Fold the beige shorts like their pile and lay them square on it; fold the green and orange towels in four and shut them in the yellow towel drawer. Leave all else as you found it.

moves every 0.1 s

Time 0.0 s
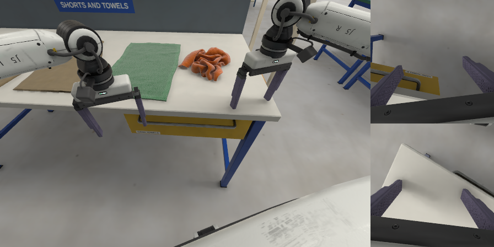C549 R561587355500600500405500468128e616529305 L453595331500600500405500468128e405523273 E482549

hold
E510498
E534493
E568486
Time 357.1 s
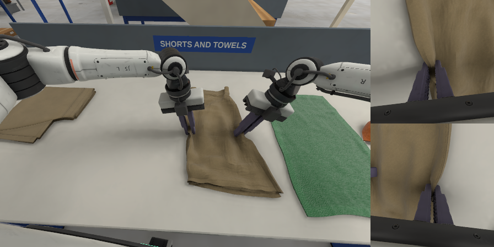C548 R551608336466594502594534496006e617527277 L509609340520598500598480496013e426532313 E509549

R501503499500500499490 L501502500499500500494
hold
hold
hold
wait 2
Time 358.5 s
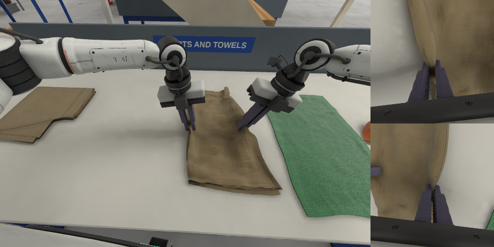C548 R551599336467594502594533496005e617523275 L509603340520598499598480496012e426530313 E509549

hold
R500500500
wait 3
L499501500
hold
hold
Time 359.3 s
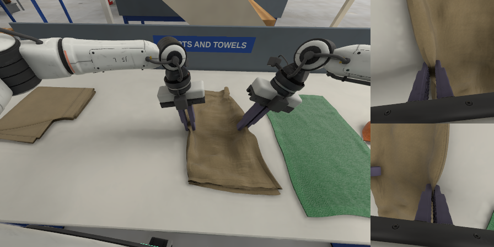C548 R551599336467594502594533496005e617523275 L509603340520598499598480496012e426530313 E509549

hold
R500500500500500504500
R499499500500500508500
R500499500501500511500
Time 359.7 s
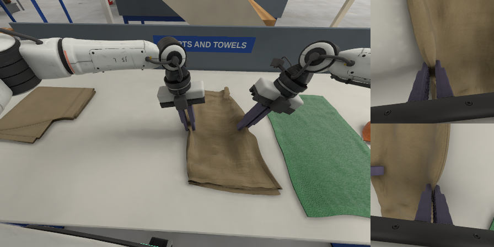C548 R551598336460592502592540496005e619525274 L509603340520598499598480496012e426530313 E509549

R500498501501500513500
R499498500501500515500
R498497500501500516500
R499497500501499517500
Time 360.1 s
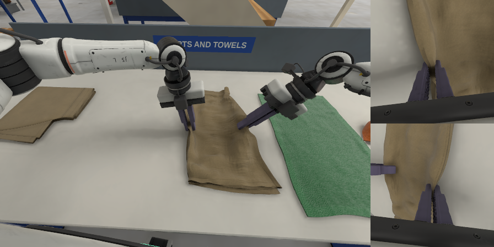C548 R550598336441581502580559497005e624532269 L509603340520598499598480496012e426530313 E509549

R500497500500500517500
R500497500500500515500
R500497500501500513500
R500498500501500512500
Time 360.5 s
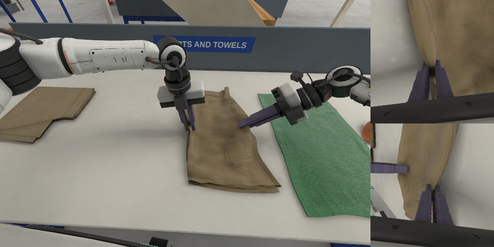C548 R550596336425566503566575497005e627539265 L509603340520598499598480496012e426530313 E509549

R500498500501500510500
hold
hold
hold
R500499500 L500499500
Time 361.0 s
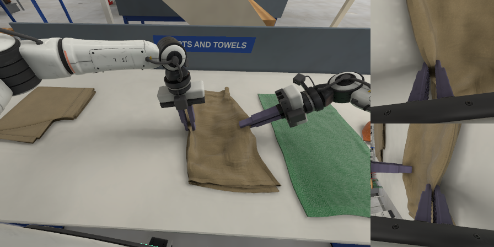C548 R550596336421561503561579498005e627542264 L509603340520598499598480496012e426530313 E509549

R500495500 L500493500
R500491499 L500487500
R500488499 L500485500
R500488500500500501500 L500485500
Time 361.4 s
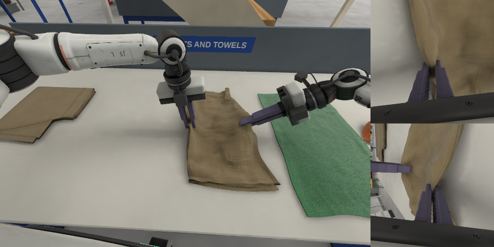C548 R550593336421561503561579498005e628541263 L509599340520598499598480496012e426528313 E509549

R500488501 L500484500
R500489501 L500485500
R500493500 L500491500
hold
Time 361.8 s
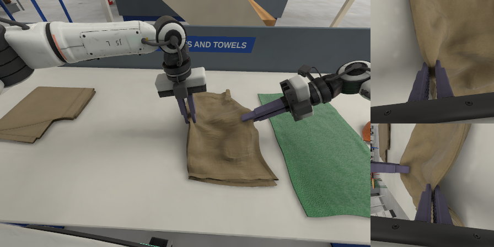C548 R550588336420560503560580498005e628539263 L509593340520598499598480496012e426525313 E509549

hold
hold
R500500500500500504500
R500500500500500509500
R500500500501500514500
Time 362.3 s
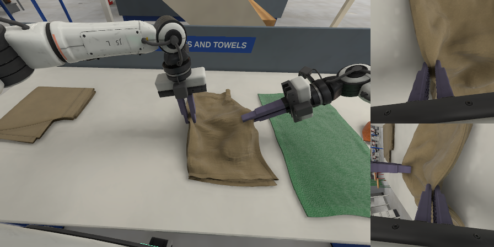C548 R550589336417555503555583497005e628542263 L509593340520598499598480496012e426525313 E509549

R499500500501500517500
R500500500501500517500
R500500500501500517500e497516499
R500499500501501515500
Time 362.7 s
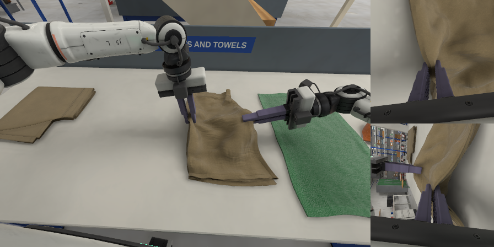C548 R550588336406533503533594499005e627549262 L509593340520598499598480496012e426525312 E509549

R500499500501501512500
R500499500
R500500500500500502500
hold
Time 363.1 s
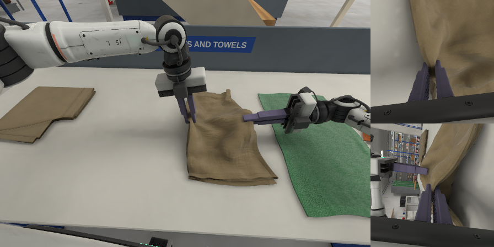C548 R550588336403522505522597499005e627553262 L509593340520598499598480496012e426525312 E509549

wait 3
L500499500
R500495500e500496500 L500495500e499494500
R500488500e500489500 L500488500e499487500
R500481499e500482500 L500481500e499481500
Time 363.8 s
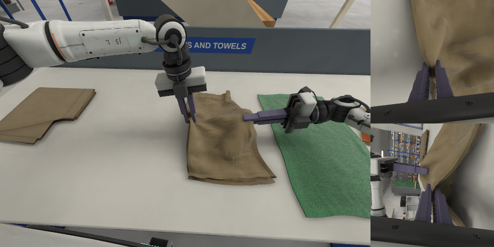C549 R550588336403522504522597499005e627553261 L509593340520598499598480496012e426525312 E509549

R500476499e500478500 L500476500e499477500
R501472500e501475500 L500472500e499475499
R501475500e500477500 L500475500e499477499
R500478500e500479500 L500478500e499478500
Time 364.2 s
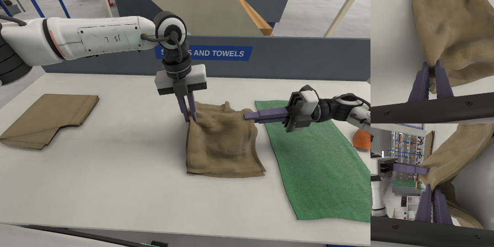C548 R550587336403523504523597499005e627552261 L509591340520598499598480496012e426524312 E509549

R500479500e499479501 L500478500e499478500
R500477500e500478501 L500477500e499477500
R500478500e500478501 L500479500e499478500
R500479500e500479501 L500479500e499479500
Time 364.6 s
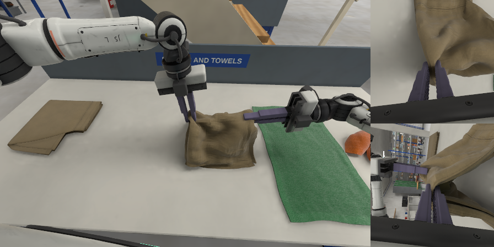C548 R550587336403523504523597499005e627552261 L509591340520598499598480496012e426524312 E509549

R500482500e499481501 L500481500e499480500
R500487500e498484501 L500487500e499483500
R500494500 L500495500
hold
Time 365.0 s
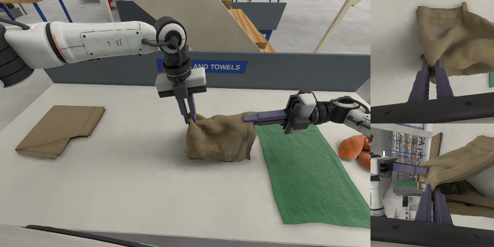C548 R550589336403523504523597499005e626554262 L509594340520598499598480496012e426525313 E509549

hold
hold
hold
hold
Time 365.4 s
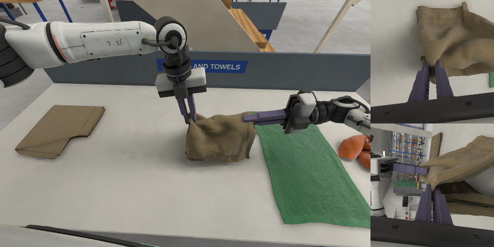C548 R550589336403523504523597499005e626554262 L509594340520598499598480496012e426525313 E509549

hold
hold
hold
hold
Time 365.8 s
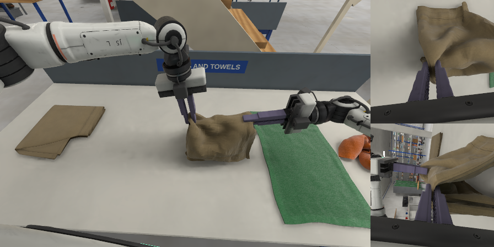C548 R550589336403523504523597499005e626553262 L509593340520598499598480496012e426525312 E509549

hold
hold
hold
R500492500 L500490500501500500500
R501483500 L499481500
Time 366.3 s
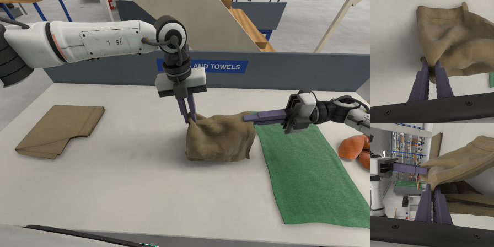C549 R550588336403523504523597499005e627553261 L509592340520598499598480496012e425524312 E509549

R501479500500501500500 L499476500501501500500
R501480500 L499476501
R500479500 L499476502
R500478500499501500500 L499475503501501500500
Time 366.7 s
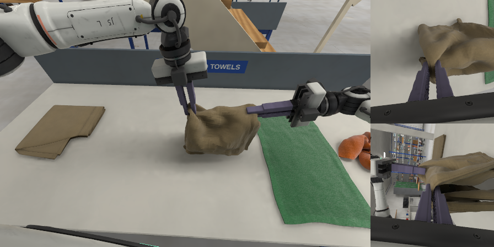C548 R551579336403523505523597499005e628549260 L508582340520598500598480495012e425520312 E509549

R500476500 L499474503502502501500
R501476501499502499500 L498473504502503501500
R500474502499504499500 L498471508504505501500
R499473504499506498500 L498469512505506502500
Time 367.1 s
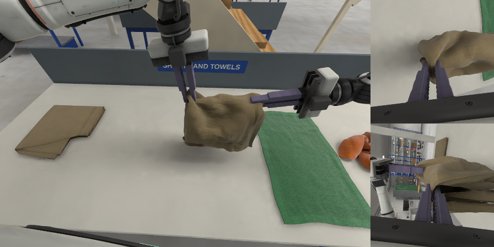C548 R551568337403525509524597496005e631545258 L507570343519598503598482489012e427515311 E509549

R498473504498507498500 L498469515506507503500
R497474505498508498500 L499471518507508503500
R496477506497510497500 L499474521509509503500
R496480507497511496500 L499477523510511503500
